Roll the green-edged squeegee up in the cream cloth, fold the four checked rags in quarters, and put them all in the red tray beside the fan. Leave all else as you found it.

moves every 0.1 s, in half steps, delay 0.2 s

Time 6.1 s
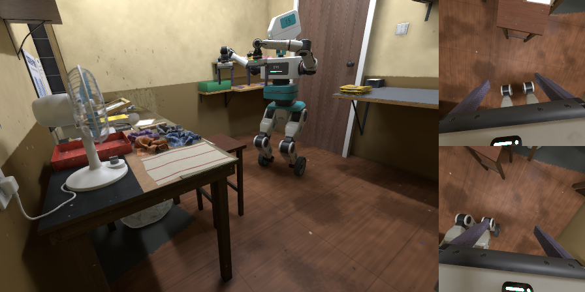C522 R509549718500600500422500563128e521487793 L563546636500600500422500563128e636489625

hold
E509501
E532505
E565510
E597515
E622519
E634521
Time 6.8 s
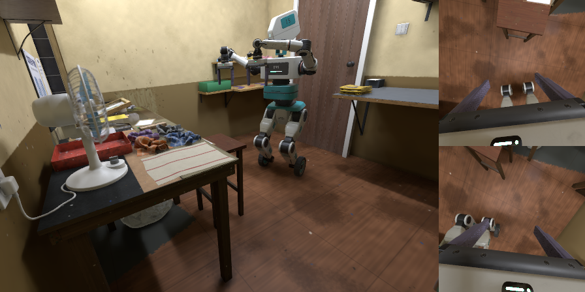C522 R509549718500600500422500563128e521487793 L563546636500600500422500563128e636489625

E632520
E615518
E586513
E551508
hold
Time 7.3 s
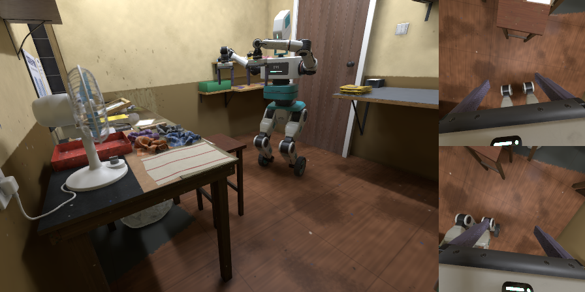C522 R509549718500600500422500563128e521487793 L563546636500600500422500563128e636489625

hold
hold
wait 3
E498503
E486520
E466551
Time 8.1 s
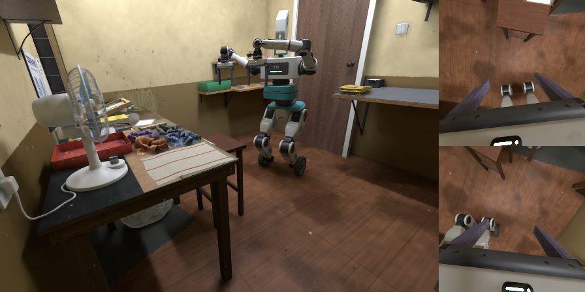C522 R509549718500600500422500563128e521487793 L563546636500600500422500563128e636489625

E443584
E426610
E420620
E425613
E441588
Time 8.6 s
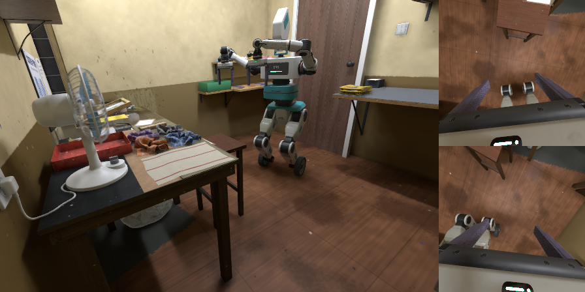C522 R509549718500600500422500563128e521487793 L563546636500600500422500563128e636489625

E464553
hold
hold
hold
hold
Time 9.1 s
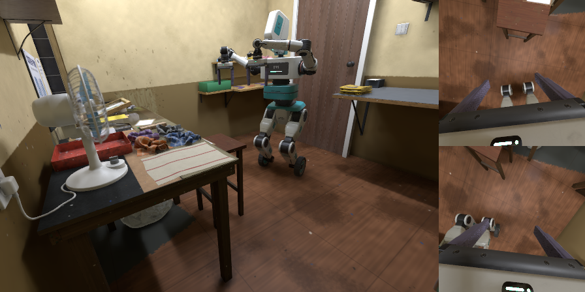C522 R509549718500600500422500563128e521487793 L563546636500600500422500563128e636489625

hold
hold
L521500497503500497500
L543500492507500495500
L564498488511500493500
L580498485510500490500
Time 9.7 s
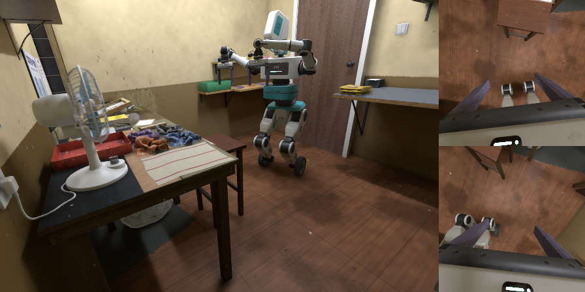C522 R509549718500600500422500563128e521487793 L566546636502600501422500563128e637489624

L587498483512500489500
L588498485513500490500e563506474
L587500486515500489500e565506478
L585498485513500487500
L587498483512500489500
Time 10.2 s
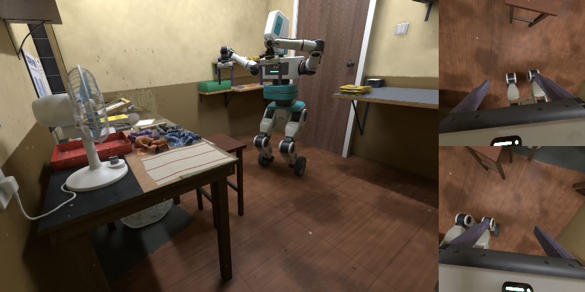C522 R509549718500600500422500563128e521487793 L588545632509599512422499563128e653491616

L587498483512500489500e563502490
L587496483513500487500e562494497
L585496485513500487500e559502497
L585498485512500489500e560502500
L587498483513500490500e561498504
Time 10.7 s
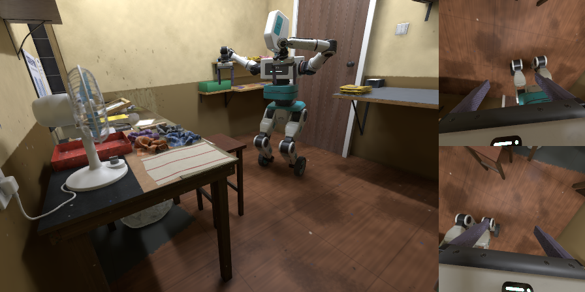C522 R509549718500600500422500563128e521487793 L612544627519595524422500563128e671493612

L587496483513500490500e559496507
L587496483512502489500e555498509
L585496485512502489500e553492515
L582496485512500489500e546478523
L566496490510500490500e534470525
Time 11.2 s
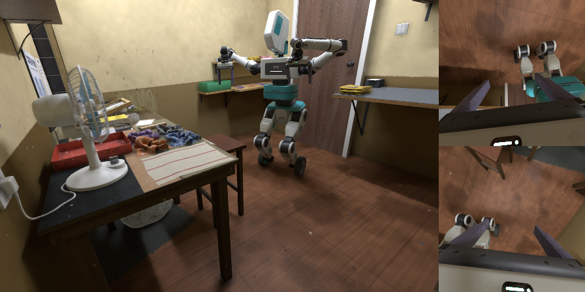C522 R509549718500600500422500563128e521487793 L635544622528590535422499563128e688493613

L543498492505500494500e520476519
L522500495501500496500e508486509
L507500498
hold
hold
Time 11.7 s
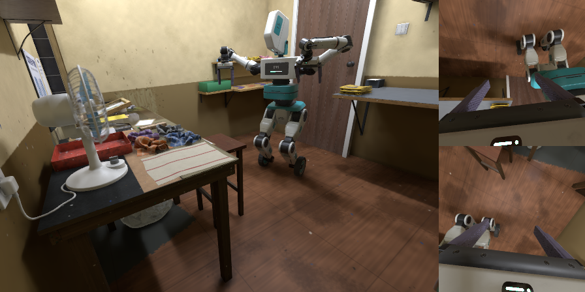C522 R509549718500600500422500563128e521487793 L649543620533585541422500563128e697488618

E501498
E504481
E508452
E514420
E517398
